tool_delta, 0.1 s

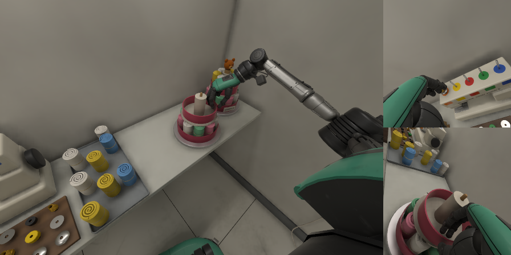R 124 367 495, -9 100 -2, -100 -9 -1, 14, tips 15 32 124, 24 61 125, 7 61 125, -10 40 65, -21 39 59. L -502 173 18, 0 100 1, 81 1 -58, 96, tips 15 12 123, 21 -106 124, 4 -106 125, -13 -107 122, -28 -104 102. Base. Head -24 39. Camera 513, 4 72 70, 100 -5 0

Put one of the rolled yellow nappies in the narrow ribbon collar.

R501503464500500500500t500500500i500501500r500500501l500500500 L500500500 B500500500
